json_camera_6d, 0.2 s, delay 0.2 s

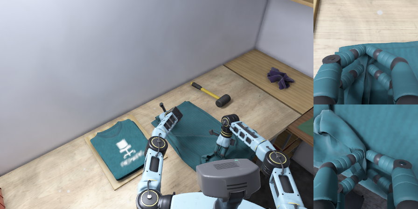R 348 276 1312, -11 87 48, 55 -35 76, 0, tips 19 -9 129, 19 7 129, -19 8 130, -19 -7 129. L 27 90 1514, -33 16 93, 83 -42 37, 0, tips 19 7 131, 19 -6 131, -19 -10 131, -19 11 130. Base. Camera 2049, -5 -71 -71
{"right": {"position": [0.348, 0.276, 1.312], "rotation": [-0.829, -0.349, 0.437, 0.548, -0.350, 0.759], "gripper": 0.000, "thumb": [0.019, -0.009, 0.129], "index": [0.019, 0.007, 0.129], "middle": [-0.019, 0.008, 0.130], "ring": [-0.019, -0.007, 0.129]}, "left": {"position": [0.027, 0.090, 1.514], "rotation": [-0.452, -0.892, -0.006, 0.828, -0.421, 0.370], "gripper": 0.000, "thumb": [0.019, 0.007, 0.131], "index": [0.019, -0.006, 0.131], "middle": [-0.019, -0.010, 0.131], "ring": [-0.019, 0.011, 0.130]}, "base": [0.000, 0.000, 0.000]}

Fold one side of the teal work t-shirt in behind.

{"right": {"position": [0.350, 0.271, 1.316], "rotation": [-0.829, -0.349, 0.438, 0.548, -0.351, 0.759], "gripper": 0.024, "thumb": [0.019, -0.019, 0.131], "index": [0.019, 0.021, 0.131], "middle": [-0.019, 0.021, 0.131], "ring": [-0.019, -0.021, 0.131]}, "left": {"position": [0.030, 0.088, 1.517], "rotation": [-0.449, -0.893, -0.016, 0.827, -0.423, 0.369], "gripper": 0.019, "thumb": [0.019, 0.018, 0.131], "index": [0.019, -0.019, 0.131], "middle": [-0.019, -0.022, 0.131], "ring": [-0.019, 0.020, 0.131]}, "base": [0.000, 0.000, 0.000]}
